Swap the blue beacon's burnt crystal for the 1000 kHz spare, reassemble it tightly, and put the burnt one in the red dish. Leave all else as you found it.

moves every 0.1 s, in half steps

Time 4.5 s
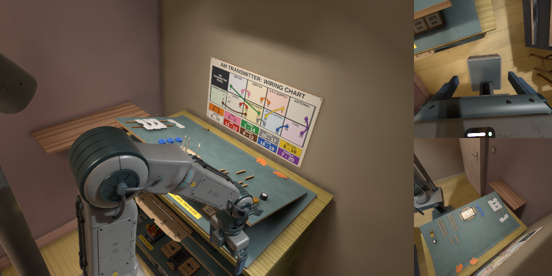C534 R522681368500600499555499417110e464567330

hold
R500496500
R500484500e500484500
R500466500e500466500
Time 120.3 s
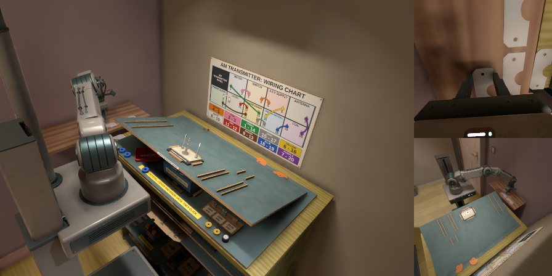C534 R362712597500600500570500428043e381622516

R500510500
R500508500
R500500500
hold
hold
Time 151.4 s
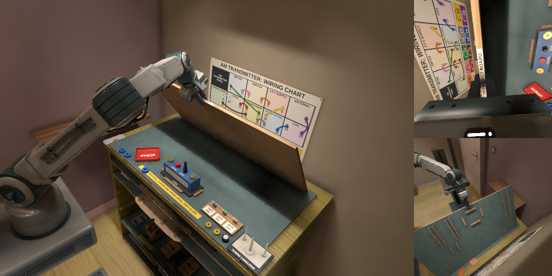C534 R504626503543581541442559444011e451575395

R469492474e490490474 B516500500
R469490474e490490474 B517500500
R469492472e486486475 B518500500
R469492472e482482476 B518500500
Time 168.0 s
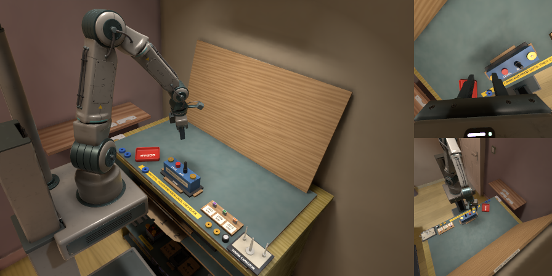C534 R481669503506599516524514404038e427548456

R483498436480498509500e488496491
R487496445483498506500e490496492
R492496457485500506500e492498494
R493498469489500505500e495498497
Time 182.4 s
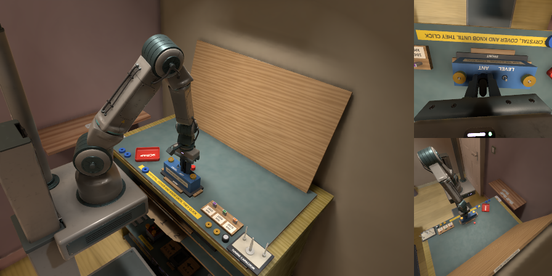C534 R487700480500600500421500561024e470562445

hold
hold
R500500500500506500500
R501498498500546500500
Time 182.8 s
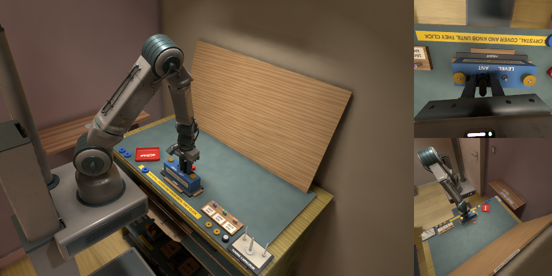C534 R487700480500600500423500564029e470562446

R501498496500590500500
R499498496500616500500
R500498500500620500500
R500498500500620500500
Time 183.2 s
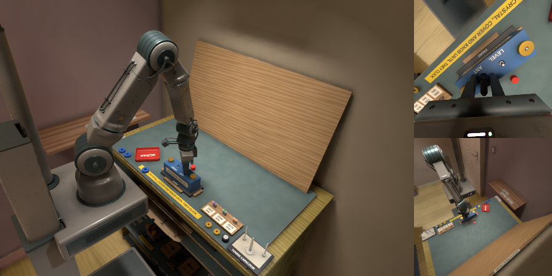C534 R487700480499600500493500600029e466560450

R500500500500620500500
R500500500500620500500
R500500502500618500500e473498535
R500500502500618500500
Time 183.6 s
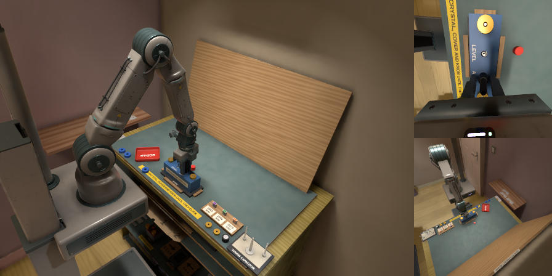C534 R487700480500600500570500571029e462560457

R500500500500620500500
R500500500500620500500
R500500500500618500500
R499500502500618502500
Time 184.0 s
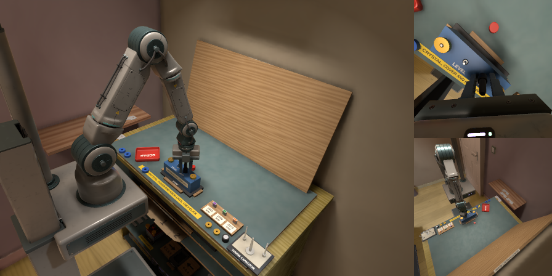C534 R488700479500600500600500505029e457560463

R498500500500620502500
R500500500500620502500
R500500500500618500500e474506537
R500500500500618500500
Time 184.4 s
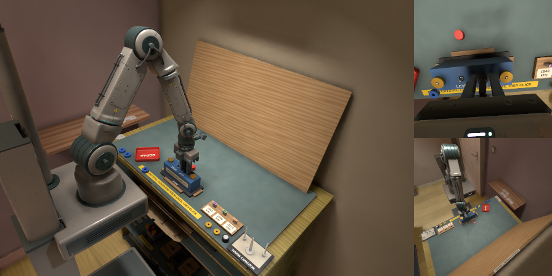C534 R488700479500600500561500421029e453560469

R498500500500618502500
R500500500500620502500
R502500501500620502500
R500500502500618502500
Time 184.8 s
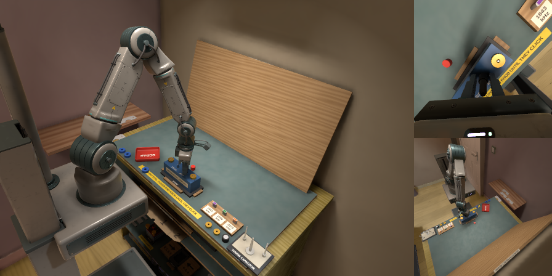C534 R488700480500600500481500402029e448562476

R498500500500618502500e469516542
R498500500499620502500
R498502500499620502500
R500502500500618500500
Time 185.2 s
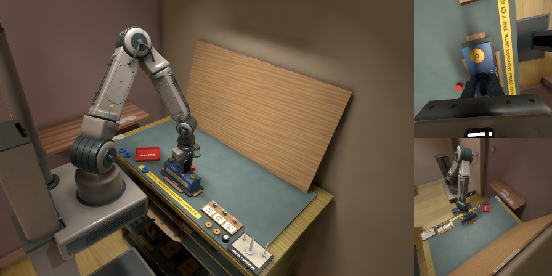C534 R487700480499600500414499450029e441566484

R501500498500620500500
R500500500500620502500
R500500502500620502500e471528542
R500500500499618502500
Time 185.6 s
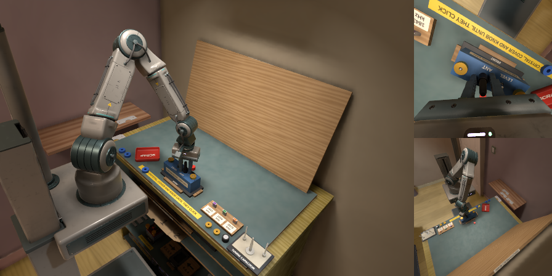C534 R488700479500600500405500532029e436570492

R500500500499614502500
R500500500500576500500
R500500500500532500500
hold
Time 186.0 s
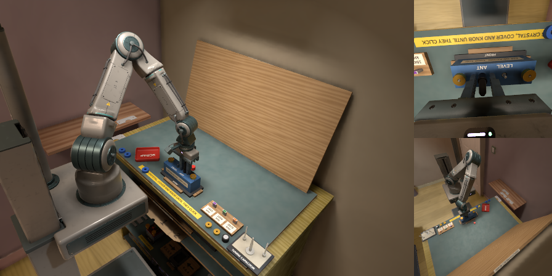C534 R487700479500600500429500570029e432574496

R500500500500500500500
hold
hold
R500500498500500500471
hold
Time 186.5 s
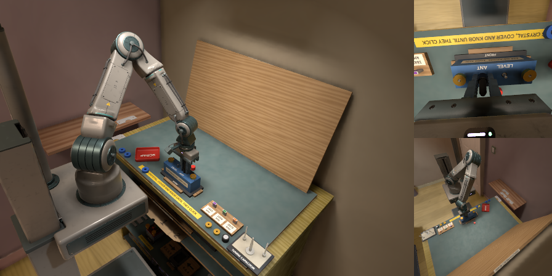C534 R488700479500600500429500570019e432574496

hold
hold
R500500500500494500500
R500500500500456500500
R500500500500414500500
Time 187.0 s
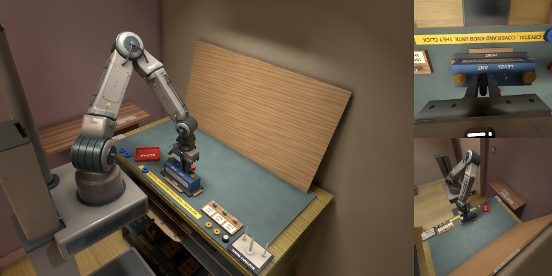C534 R487700479500600500421500562019e433573495

R500500500500388498500e522476470
R500500500501380498500
R500500500501380498500
R500500500501380498500
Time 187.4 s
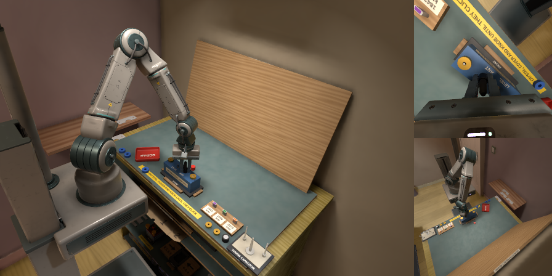C534 R487700479499600500401499484019e438568489

R500500500501380498500
R500500500501380498500
R502500500501380498500
R502500500501380498500
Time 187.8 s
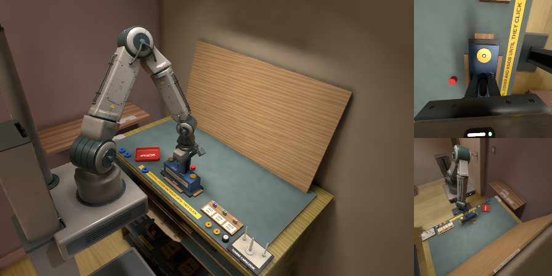C534 R487700479499600499447499415019e444564481

R502500500501380498500e524486463
R502500500501382498500
R502500500501382498500
R502500500501380498500
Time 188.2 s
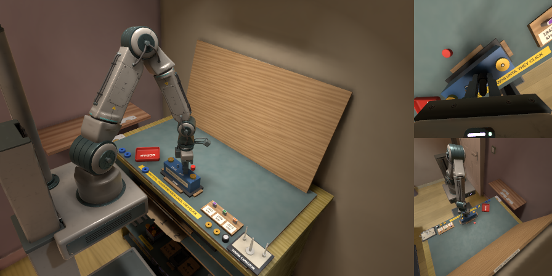C534 R487700479499600499528499404019e449562474

R502500500502380500500
R502500500502380500500
R502500500502380500500
R502500500502382500500
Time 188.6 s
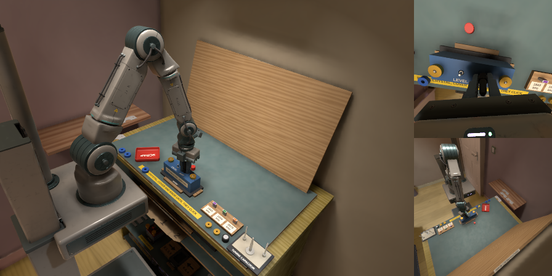C534 R487700479500600499591500459019e454560467

R500500500502382500500
R500500500502380500500
R500500500502380500500
R500500500502382500500e518500473
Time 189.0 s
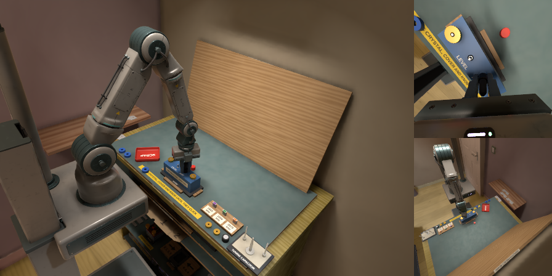C534 R487700480500600499591500541019e459560460

R500500500500382500500
R500500500500380500500
R500500498500380500500
R500500498500380500500
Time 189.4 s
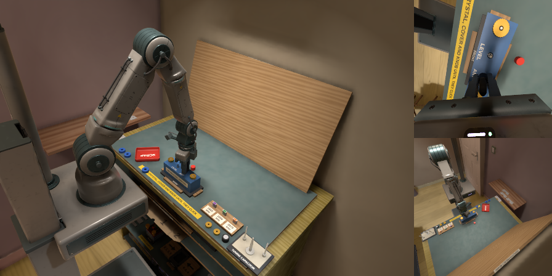C534 R487700480500600500529500596019e463560455

R500500498500382500500
R500500498500382500500
R499502496500380500500
R499502496500386500500
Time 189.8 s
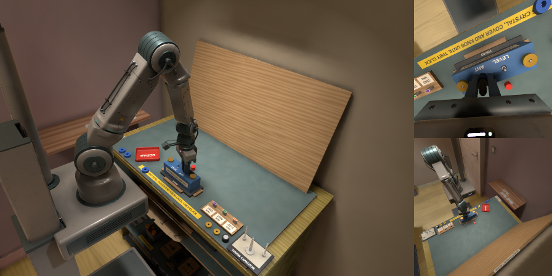C534 R487700480500600500447500585019e468561448

R501502496500424500500e524508470
R501502496500468500500
hold
hold
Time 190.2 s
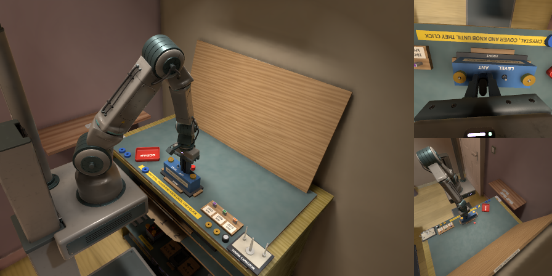C534 R487700480500600500421500561019e471562444

R500500500500500500500
hold
hold
hold
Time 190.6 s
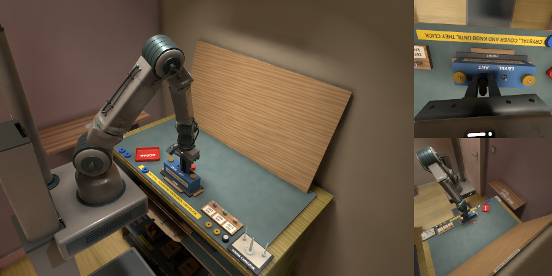C534 R487700480500600500421500561019e471562444

R501500498500502500510
hold
hold
R499500502
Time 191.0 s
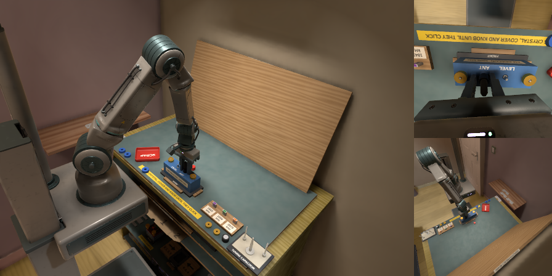C534 R487700480500600500421500561029e471562444

hold
R500500500500536500500
R501500496500582500500
R499500496500612500500
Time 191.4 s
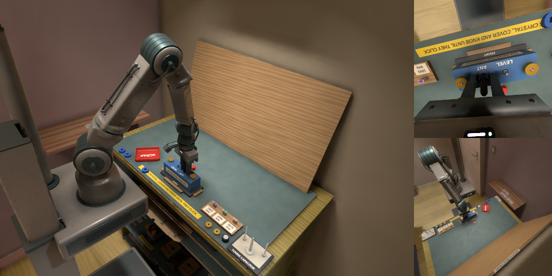C534 R487700480500600500448500586029e469561446

R500500498500620500500
R500500500500620500500
R500500500500620500500
R500500500500620500500
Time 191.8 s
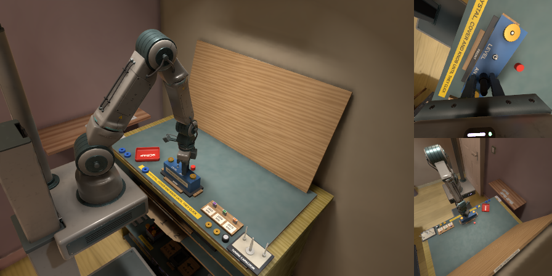C534 R487700480500600500531500595029e465560452

R500500500500620500500
R500500500500618500500e475498533
R500498500500618500500
R500498502500618502500
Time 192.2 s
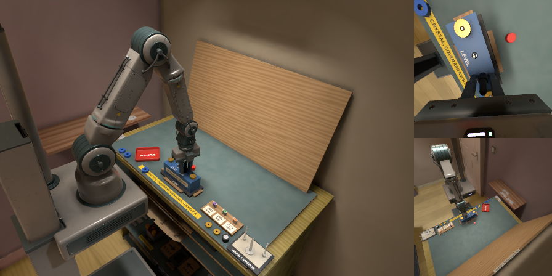C534 R487700479500600500592500540029e460560459

R500500500500620502500
R500500500500620500500
R498500500500618500500
R498500500500618500500e475502535
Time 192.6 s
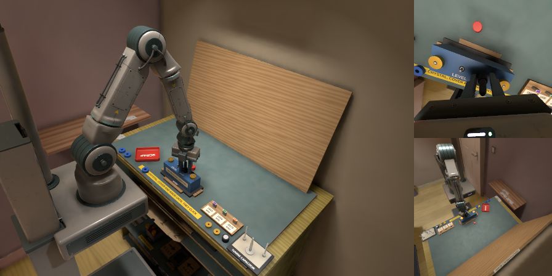C534 R487700479500600500590500457029e456560464

R500500500500620502500
R500500502500620502500
R500500500500618502500
R500500500500618500500
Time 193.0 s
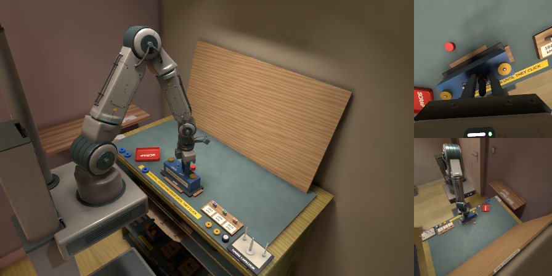C534 R487700479499600500527500404029e451561471

R500500500500618500500
R500500500500620502500e471512542
R500500500500620502500
R500500502500618502500
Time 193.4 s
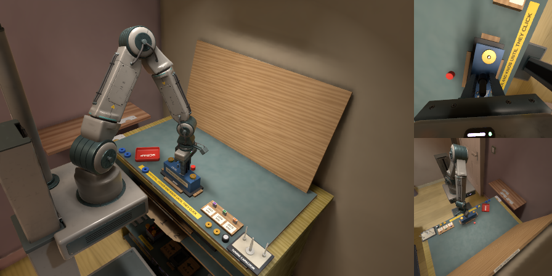C534 R487700479500600500445500416029e446563479

R500500500500618502500
R500500498500620502500
R500500500499620502500
R500500500499620502500
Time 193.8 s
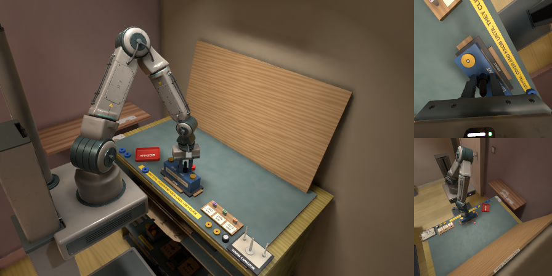C534 R487699479499600500401499486029e440566486

R500500500498618500500e467528543
R500500500500620500500
R500500500500618500500
R500500500500586502500
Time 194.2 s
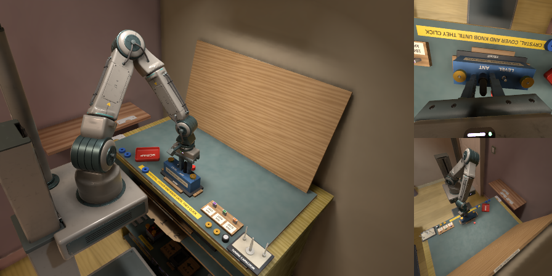C534 R487699479500600500423500563029e434571494

R500500500500540502500
hold
hold
R500500500500498500471
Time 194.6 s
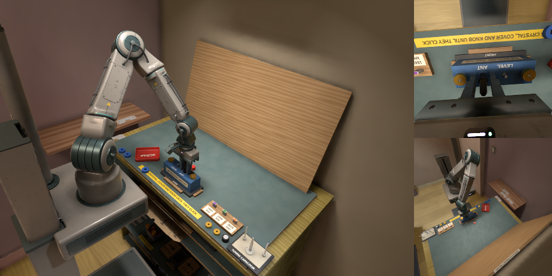C534 R487699479500600500429499570029e433573495

hold
hold
hold
hold
R500500500500466498500
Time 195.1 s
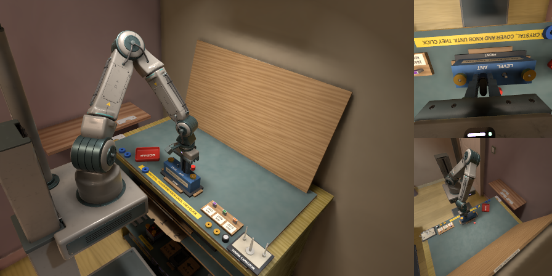C534 R487699479500600500427500569018e433573495

R500500500500420498500e512486483
R500500500500390498500
R500500500500382498500
R500500500501380498500
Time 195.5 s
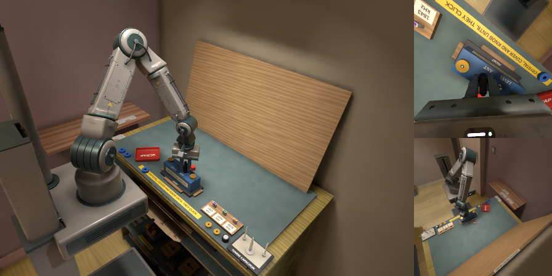C534 R487699479499600500400499499018e437569490

R500500500501380498500
R500500500501380498500
R500500500501380498500
R500500500501380498500
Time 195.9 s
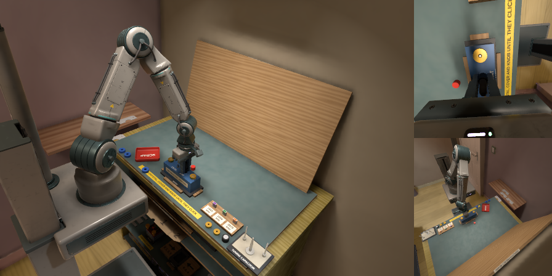C534 R487699479499600499435499424018e443564482

R502500500501380498500
R502500500501380498500
R502500500501382498500
R502500500501382498500
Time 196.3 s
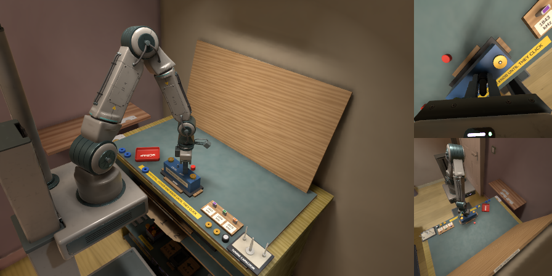C534 R487699479499600499514499401018e449561474

R502500500501380498500
R502500500501380498500
R502500500502380500500e521494468
R500500500502382500500
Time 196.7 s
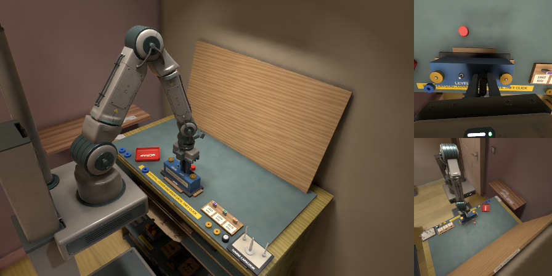C534 R487699480499600499584500446018e453560468

R500500500502382500500
R500500500502380500500
R500500500502380500500
R500500500502380500500
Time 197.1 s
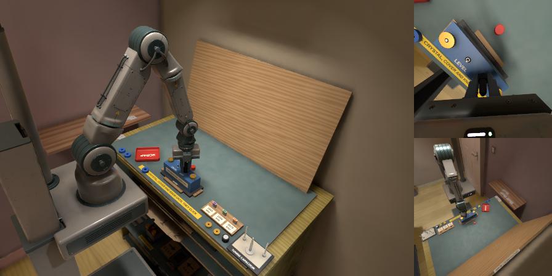C534 R487699480500600499596500527018e458559461

R500500500502382500500
R500500500500382500500
R500500500500380500500
R500500500500380500500
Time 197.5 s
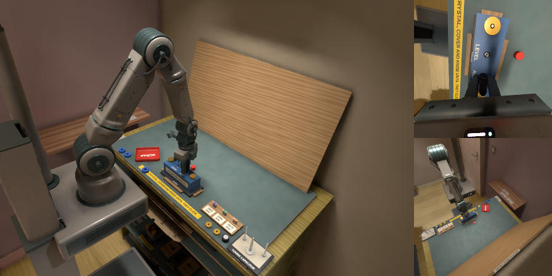C534 R487699480500600500543501590018e462560455

R500500500500382500500
R500500500500382500500e520504473
R500500498500380500500
R500500498500380500500
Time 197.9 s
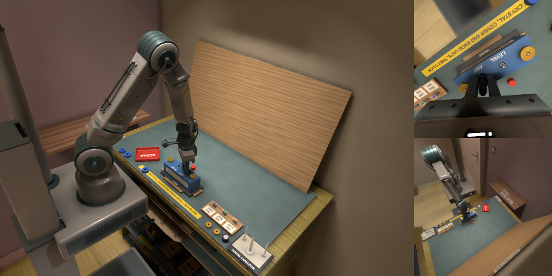C534 R487699480500600500460500592018e467560449

R500500498500382500500
R500496498500414500500
R500490498500460500500e510502473
R500490498
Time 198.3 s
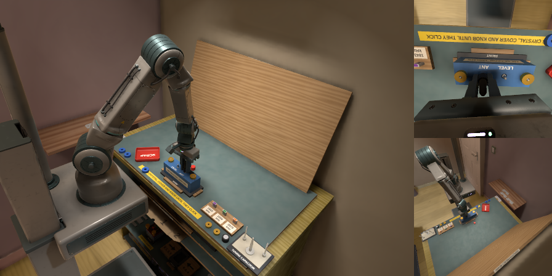C534 R487698480500600500421500562018e470561443

hold
R500500500
hold
hold
R500494500
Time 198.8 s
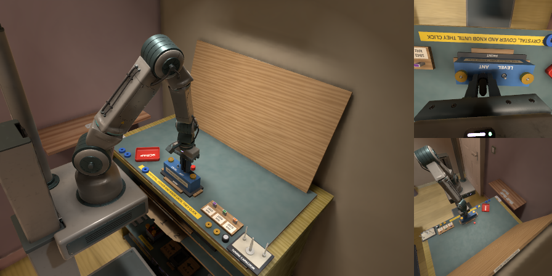C534 R487698480500600500422500562018e471561442

R500484500
R500484502500522500500
R505492503500550500500
R508498508500582500500
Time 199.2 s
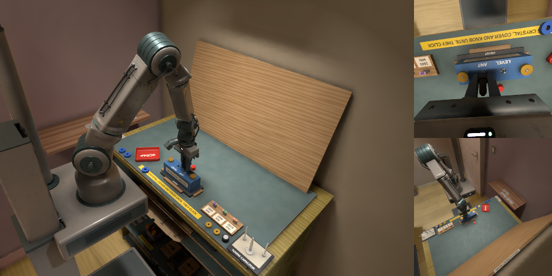C534 R488695480500600500433500574018e468560442

R513500513500604500500
R519498520500616500500
R526498525500620500500
R529500528500622500500
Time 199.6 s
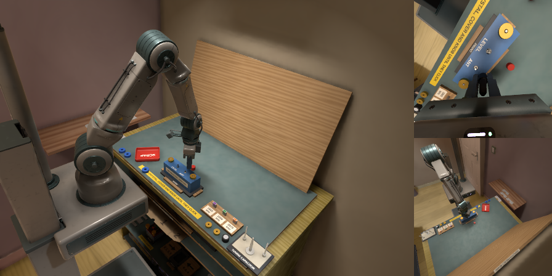C534 R492695484500600500516500599018e466560449

R532500530500622500500
R532500531500620500500
R532500531500620500500
R532500530502620500500
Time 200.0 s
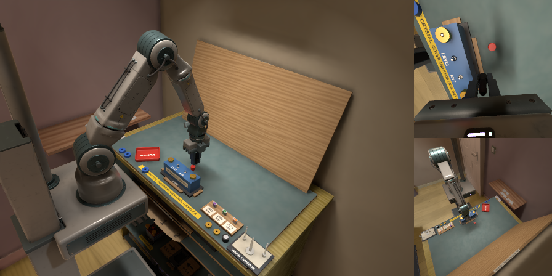C534 R498696490500600500579501561018e465562457

R529500528502620500500e485512549
R524522523500620500500
R519552520500620500500
R515582513500604500500
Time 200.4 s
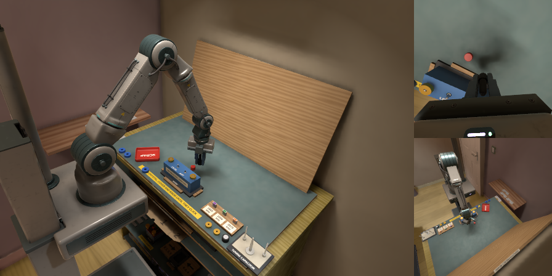C534 R504702495500600500596500471018e464567469

R510598508500582500500
R503586503500550500500
R500556502
R500526498502504500500
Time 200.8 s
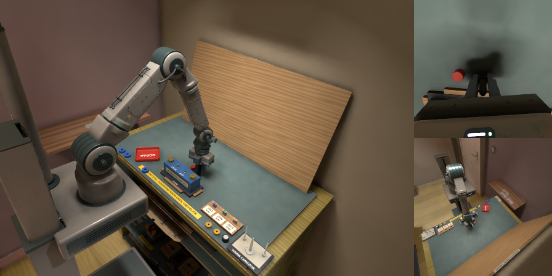C534 R505718496500600500583500444018e470578478

R500508498
hold
hold
R500500500
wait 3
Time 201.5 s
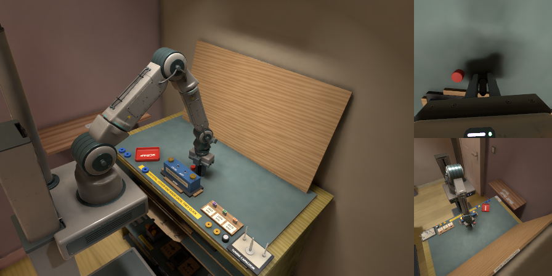C534 R505718496500600500582500443018e471579478

R500500500500500500514
hold
hold
hold
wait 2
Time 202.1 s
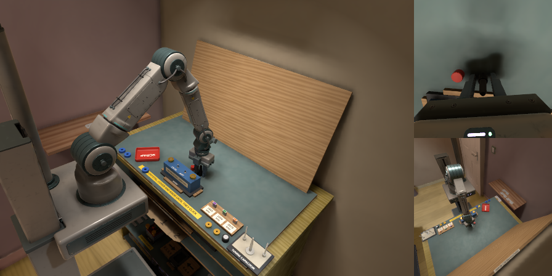C534 R505718496500600500582500443032e471579478

R499472496500530500505
R496440493500562502500
R493410487500590502500
R492400481500606502500
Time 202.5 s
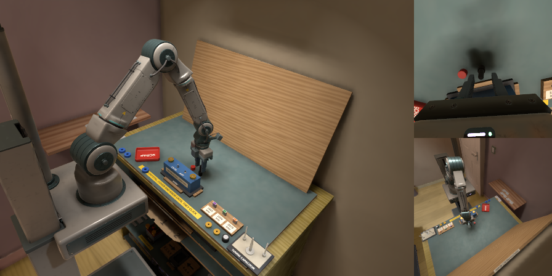C534 R504705494500600500548500412037e464572477

R492420475500614500500
R489450470499616502500
R487480464499618502500
R489494462500618502500
